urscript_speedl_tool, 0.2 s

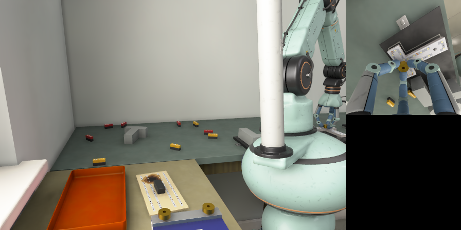R 716 332 1091, 0 100 0, -75 0 -66, 19, tips 0 -17 146, 15 9 146, -15 9 146. Base. Camera 381, 0 25 97, 100 0 0

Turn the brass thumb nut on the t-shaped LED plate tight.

speedl(in_tool([0.000, 0.000, 0.000, 0.00, 0.00, -0.39]), a=5)
rq_move(248)
set_thumb([0.000, -0.027, 0.013])
set_index([0.035, 0.020, 0.022])
set_middle([-0.034, 0.021, 0.025])
set_base([0.000, 0.000, 0.00])
